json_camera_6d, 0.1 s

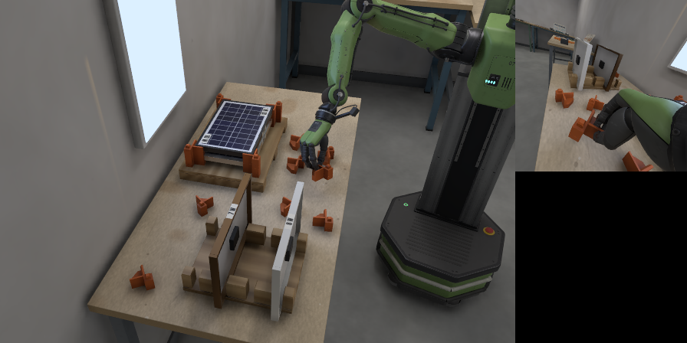R 183 -18 1420, 8 93 36, -77 28 -57, 2, tips 15 36 124, 23 54 125, 5 53 124, -10 40 62. Base. Camera 972, 0 -77 -64
{"arm": {"position": [0.183, -0.018, 1.420], "rotation": [0.628, 0.229, -0.743, -0.774, 0.284, -0.566], "gripper": 0.002, "thumb": [0.015, 0.036, 0.124], "index": [0.023, 0.054, 0.125], "middle": [0.005, 0.053, 0.124], "ring": [-0.010, 0.040, 0.062]}, "base": [0.000, 0.000, 0.000]}

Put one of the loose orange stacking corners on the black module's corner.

{"arm": {"position": [0.162, -0.055, 1.415], "rotation": [0.576, 0.218, -0.788, -0.811, 0.036, -0.583], "gripper": 0.000, "thumb": [0.017, 0.053, 0.118], "index": [0.021, 0.044, 0.121], "middle": [0.005, 0.044, 0.119], "ring": [-0.010, 0.040, 0.059]}, "base": [0.000, 0.000, 0.000]}
